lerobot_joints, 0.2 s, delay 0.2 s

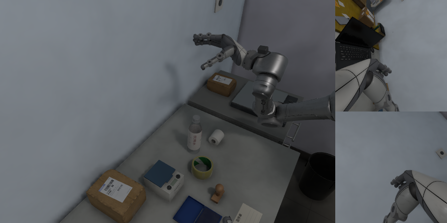R joints 14 42 15 140 -14 -85 104, 521 -523 499, 98 -9 -19, -2 -94 34, 104, tips 9 -10 133, 25 112 135, 7 113 135, -11 113 131. L joints 39 30 -11 109 -129 57 -71, 665 25 404, 25 -97 2, -89 -22 40, 104, tips 9 10 133, 25 -112 135, 7 -113 135, -11 -113 131. Torso joints 689. Camera 752 195 877, -12 -75 -65, -99 16 -1
{"right_j1.pos": 14.4, "right_j2.pos": 42.5, "right_j3.pos": 14.6, "right_j4.pos": 140.4, "right_j5.pos": -13.9, "right_j6.pos": -85.4, "right_j7.pos": 104.5, "right_grip.pos": 100, "right_thumb_x.pos": 8.8, "right_thumb_y.pos": -9.9, "right_thumb_z.pos": 133.1, "right_index_x.pos": 24.9, "right_index_y.pos": 112.2, "right_index_z.pos": 134.9, "right_middle_x.pos": 6.5, "right_middle_y.pos": 112.7, "right_middle_z.pos": 135.3, "right_ring_x.pos": -11.4, "right_ring_y.pos": 113.1, "right_ring_z.pos": 131.3, "left_j1.pos": 39.1, "left_j2.pos": 29.9, "left_j3.pos": -10.9, "left_j4.pos": 108.8, "left_j5.pos": -128.9, "left_j6.pos": 56.7, "left_j7.pos": -70.5, "left_grip.pos": 100, "left_thumb_x.pos": 8.8, "left_thumb_y.pos": 9.9, "left_thumb_z.pos": 133.1, "left_index_x.pos": 24.9, "left_index_y.pos": -112.5, "left_index_z.pos": 134.8, "left_middle_x.pos": 6.5, "left_middle_y.pos": -112.5, "left_middle_z.pos": 135.3, "left_ring_x.pos": -11.4, "left_ring_y.pos": -113.2, "left_ring_z.pos": 131.3, "t1.pos": 689.5}

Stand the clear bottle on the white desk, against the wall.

{"right_j1.pos": -4.8, "right_j2.pos": 47.5, "right_j3.pos": 6.4, "right_j4.pos": 137.4, "right_j5.pos": -10.1, "right_j6.pos": -78.1, "right_j7.pos": 117.5, "right_grip.pos": 100, "right_thumb_x.pos": 8.8, "right_thumb_y.pos": -9.9, "right_thumb_z.pos": 133.1, "right_index_x.pos": 24.9, "right_index_y.pos": 112.2, "right_index_z.pos": 134.9, "right_middle_x.pos": 6.5, "right_middle_y.pos": 112.7, "right_middle_z.pos": 135.4, "right_ring_x.pos": -11.4, "right_ring_y.pos": 113.0, "right_ring_z.pos": 131.4, "left_j1.pos": 39.1, "left_j2.pos": 29.9, "left_j3.pos": -10.9, "left_j4.pos": 108.8, "left_j5.pos": -128.9, "left_j6.pos": 56.7, "left_j7.pos": -70.5, "left_grip.pos": 100, "left_thumb_x.pos": 8.8, "left_thumb_y.pos": 9.9, "left_thumb_z.pos": 133.1, "left_index_x.pos": 24.9, "left_index_y.pos": -112.5, "left_index_z.pos": 134.8, "left_middle_x.pos": 6.5, "left_middle_y.pos": -112.5, "left_middle_z.pos": 135.3, "left_ring_x.pos": -11.4, "left_ring_y.pos": -113.2, "left_ring_z.pos": 131.3, "t1.pos": 688.9}
